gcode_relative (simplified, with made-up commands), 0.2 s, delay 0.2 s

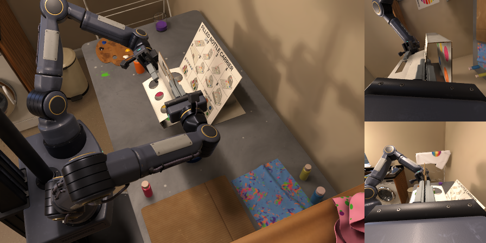R 476 -62 541, 0 100 0, 100 0 0, 1. L 453 80 447, -1 -100 0, 37 0 -93, 2. Base. Camera 298 -717 1250, 17 58 -80, 93 -37 -8

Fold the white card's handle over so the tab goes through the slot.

T1 G91 G1 X0.0 Y0.0 Z0.0 A0.0 B0.0 C0.0 S22.0
T2 G91 G1 X0.0 Y0.0 Z0.0 A0.0 B0.0 C0.0 S0.0
